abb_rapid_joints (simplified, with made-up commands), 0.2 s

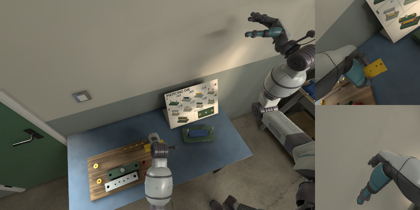R joints 65 39 16 128 23 -91 100, 622 -470 741, 93 36 0, 36 -93 6, 119, tips 21 -14 152, 30 130 154, 6 130 154. L joints 52 29 -41 105 30 -79 19, 723 87 80, 4 8 -100, -91 42 0, 44, tips 21 -26 153, 33 -90 154, 8 -90 154. Torso joints 529. Base. Camera 418 318 1156, 41 -37 -83, -71 -71 -3
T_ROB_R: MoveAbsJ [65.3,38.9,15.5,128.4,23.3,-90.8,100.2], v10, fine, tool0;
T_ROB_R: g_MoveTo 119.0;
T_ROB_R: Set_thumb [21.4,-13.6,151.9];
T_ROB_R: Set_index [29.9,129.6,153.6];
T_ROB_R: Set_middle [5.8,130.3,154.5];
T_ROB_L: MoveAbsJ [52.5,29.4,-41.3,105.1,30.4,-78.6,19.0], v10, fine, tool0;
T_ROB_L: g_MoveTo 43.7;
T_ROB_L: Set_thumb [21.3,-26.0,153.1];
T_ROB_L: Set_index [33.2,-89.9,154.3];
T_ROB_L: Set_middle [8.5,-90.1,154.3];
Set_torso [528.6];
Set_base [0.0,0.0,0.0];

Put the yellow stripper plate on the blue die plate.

T_ROB_R: MoveAbsJ [65.2,38.9,15.6,128.4,23.3,-90.8,100.2], v10, fine, tool0;
T_ROB_R: Set_thumb [21.2,-13.5,151.9];
T_ROB_R: Set_index [30.0,129.5,153.6];
T_ROB_R: Set_middle [5.7,130.2,154.5];
T_ROB_L: MoveAbsJ [53.9,28.5,-41.3,107.0,30.7,-82.1,20.1], v150, fine, tool0;
T_ROB_L: g_MoveTo 28.8;
T_ROB_L: Set_thumb [24.4,-61.3,142.7];
T_ROB_L: Set_index [31.6,-71.9,150.2];
T_ROB_L: Set_middle [7.9,-73.2,148.9];
Set_base [0.0,0.2,0.0];
